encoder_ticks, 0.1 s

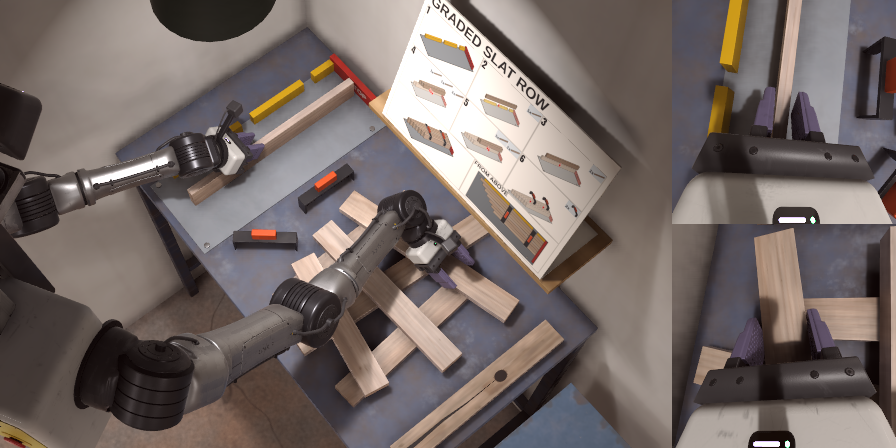R joints 40 18 -5 33 -36 -84 -76, 551 -556 40, -23 -77 -60, -96 28 1, 53. L joints 43 2 -60 57 16 -35 -152, 658 -64 68, 67 -38 -64, -50 -87 0, 24. Torso joints 505. Camera -183 -640 1800, 38 18 -91, 36 -93 -3
2504,2250,1996,2426,1633,1096,1186,53,2533,2066,1367,2693,2228,1650,314,24,505

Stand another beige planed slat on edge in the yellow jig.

2503,2250,1996,2431,1633,1093,1184,42,2535,2068,1367,2702,2229,1642,315,24,505
